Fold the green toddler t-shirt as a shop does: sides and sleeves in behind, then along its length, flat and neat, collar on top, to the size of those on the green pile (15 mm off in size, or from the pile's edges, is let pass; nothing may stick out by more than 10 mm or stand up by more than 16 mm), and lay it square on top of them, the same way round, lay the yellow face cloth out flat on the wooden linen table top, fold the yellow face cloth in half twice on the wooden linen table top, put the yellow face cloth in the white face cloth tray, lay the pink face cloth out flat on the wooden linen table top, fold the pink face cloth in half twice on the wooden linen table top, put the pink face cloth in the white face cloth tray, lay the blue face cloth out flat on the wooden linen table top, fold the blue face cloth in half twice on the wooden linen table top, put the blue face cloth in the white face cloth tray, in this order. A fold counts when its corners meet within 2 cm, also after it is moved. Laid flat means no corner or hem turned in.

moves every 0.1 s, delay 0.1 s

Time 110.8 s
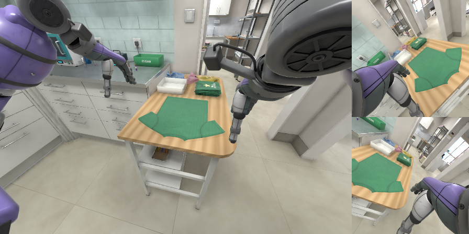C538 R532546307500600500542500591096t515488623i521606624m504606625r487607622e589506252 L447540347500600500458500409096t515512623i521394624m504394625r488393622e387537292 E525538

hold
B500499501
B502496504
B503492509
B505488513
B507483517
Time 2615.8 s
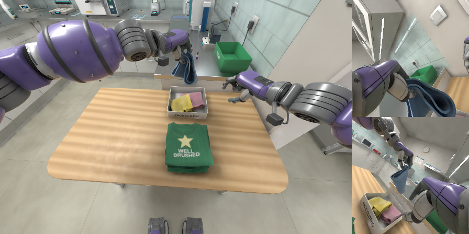C551 R542569335476584549461445574023t515520625i515573625m507544574r490540566e618541242 L504551365539582542444557440001t516465624i516443624m507455563r490457555e407530294 E500552

R474496509509516502500e475551528 L497502512
R469496510508516501500t500499500i500501500 L497502511
R465496511508515501500 L498502511
R462496512507514501500t500498500i500501500 L498502511e504494502
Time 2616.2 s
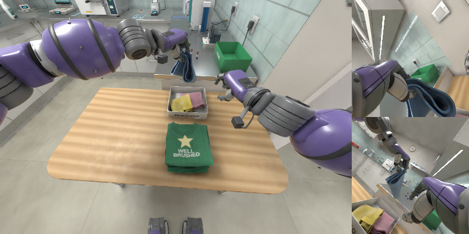C551 R532567338486576563480436574025t515519625i515574625m507544574r490540566e608560252 L503552370539582542444557440001t516465624i516443624m507455563r490457555e408529295 E500552

R462497513507513501500 L498503510
R463496514507512501500i500501500 L497503509
R465498514506511501500e445524527 L498503508
R467497514505510501500i500501500e450516524 L499501507
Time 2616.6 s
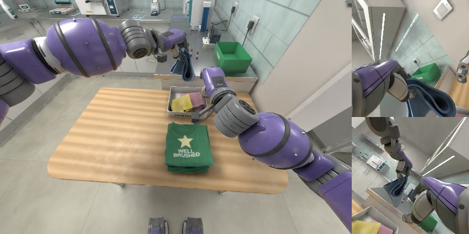C551 R516566345498569572497428569027t515518625i515576625m507544574r490540566e580581268 L502554375539582542444557440001t516465624i516443624m507455563r490457555e410527296 E500552

R470497513505509501500e455511520 L499501506
R475497512504507501500e463507514 L499501505
R486499507502504500500 L499501503
hold
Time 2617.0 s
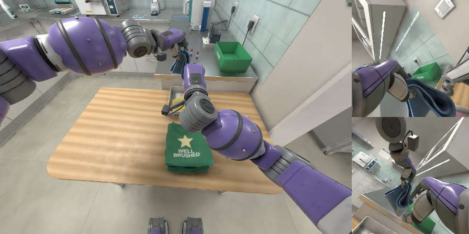C551 R506564349506565576505424565027t515518625i515576625m507544574r490540566e567583274 L502554377539582542444557440001t516465624i516443624m507455563r490457555e411527296 E500552

hold
hold
hold
R499500500
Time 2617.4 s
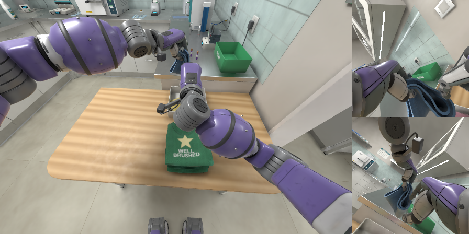C551 R505564350507564576506423564027t515518625i515576625m507544574r490540566e565584274 L502554377539582542444558440001t516465624i516443624m507455563r490457555e411527296 E500552

hold
hold
hold
hold
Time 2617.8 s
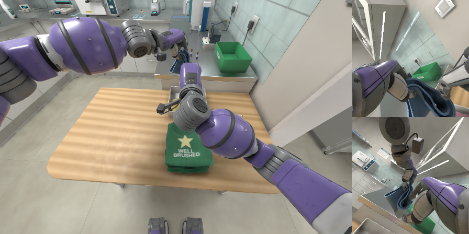C551 R504564350507564576506423564027t515518625i515576625m507544574r490540566e565584274 L502554377539582542444558440001t516465624i516443624m507455563r490457555e411527296 E500552

hold
hold
hold
hold
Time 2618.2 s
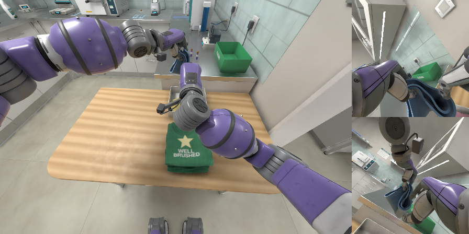C551 R504564350507564576506423564027t515518625i515576625m507544574r490540566e565584274 L502554377539582542444558440001t516465624i516443624m507455563r490457555e411527296 E500552

hold
hold
hold
hold
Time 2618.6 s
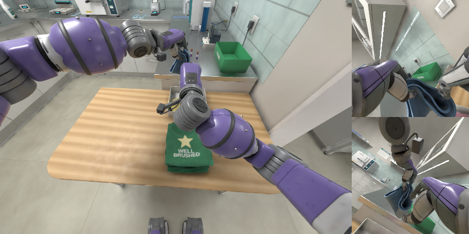C551 R504564350507564576506423564027t515518625i515576625m507544574r490540566e565584274 L502554377539582542444558440001t516465624i516443624m507455563r490457555e411527296 E500552

hold
hold
hold
hold
